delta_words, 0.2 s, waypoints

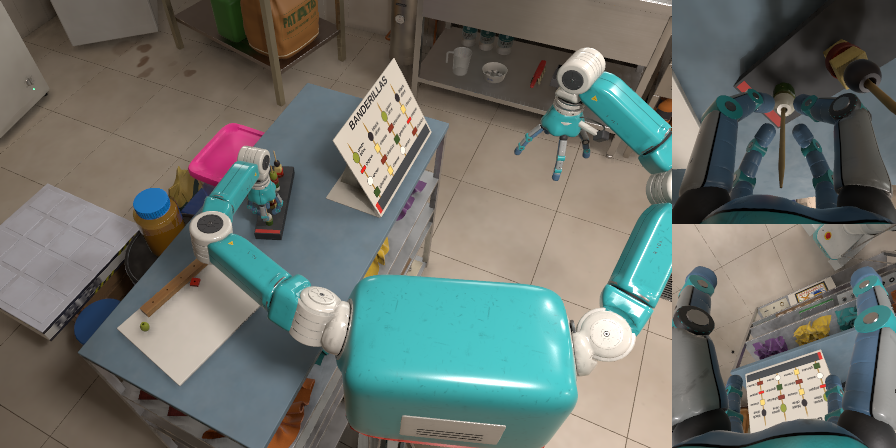R 436 878 885, 0 100 0, -99 0 12, 126, tips 0 -73 123, 72 0 123, 0 72 123, -72 0 123. L -265 1228 1034, 1 100 1, -3 -1 100, 27, tips 0 20 123, 20 0 123, 0 -20 123, -20 0 123. Base. Camera 1313, -4 78 62, 100 5 0

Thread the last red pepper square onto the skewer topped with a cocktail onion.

R right 0 L left 1 up 46 open 1t500501501i500500500m500500500r500500500 B500500500
